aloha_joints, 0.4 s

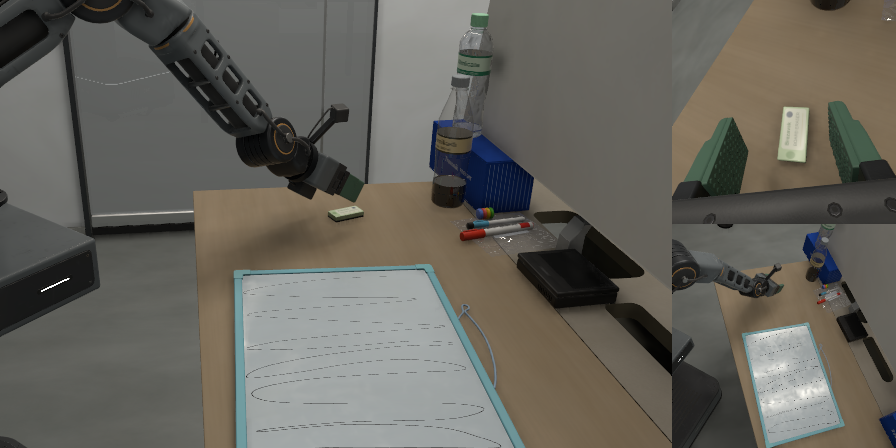R joints -63 49 93 -35 -21 -154, 320 594 68, 18 81 -56, 97 -23 -1, 66. Torso joints 424. Camera 953 -383 532, -49 76 -42, 83 56 4
[-1.100, 0.859, 1.620, -0.609, -0.363, -2.690, 0.70, 0.424]

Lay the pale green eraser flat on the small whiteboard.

[-1.100, 0.892, 1.587, -0.610, -0.363, -2.689, 0.70, 0.424]
